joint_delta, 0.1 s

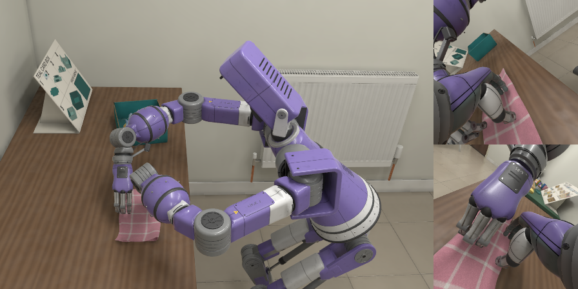R joints 126 22 -95 64 123 -62 -57, 612 -9 41, 0 0 -100, 1 100 0, 52, tips 15 13 124, 21 80 125, 4 80 126, -13 81 122. L joints 118 33 -84 91 106 -61 -38, 530 5 41, 0 0 -100, 1 100 0, 52, tips 15 -13 124, 21 -80 125, 4 -80 125, -12 -81 122. Torso joints 275. Base. Camera 491 1199 1051, -11 -84 -54, -99 10 6

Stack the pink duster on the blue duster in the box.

R488491497495496513497499t500500500i500500500m500499500r500500500 L496492483497494522501499t500500500i500500500r500500500
